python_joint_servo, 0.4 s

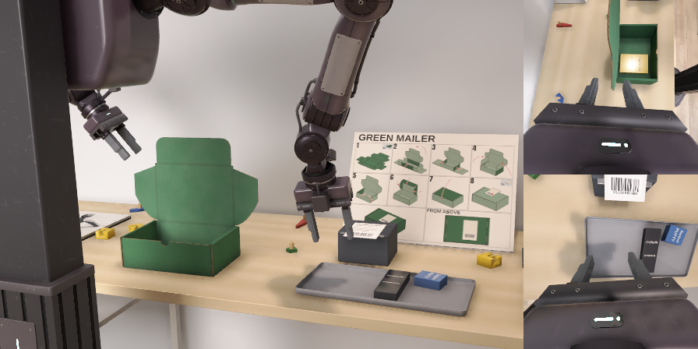R joints 47 86 -100 114 -26 -31 96, 318 -402 111, 25 -11 -96, 8 -99 14, 63. L joints 47 69 -67 111 -50 7 32, 430 161 253, 12 -62 -78, -99 -2 -14, 45. Torso joints 899. Base. Camera -894 -745 492, 91 37 -19, 37 -93 -3
right.servo_j([0.828, 1.505, -1.753, 1.986, -0.453, -0.549, 1.678])
right.gripper.move(0.063)
left.servo_j([0.819, 1.206, -1.171, 1.945, -0.869, 0.130, 0.562])
left.gripper.move(0.045)
torso.move(0.899)
base.move(0.000, 0.000, 0.000)

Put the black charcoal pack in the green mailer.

right.servo_j([0.847, 1.481, -1.682, 1.623, -0.677, -0.138, 1.678])
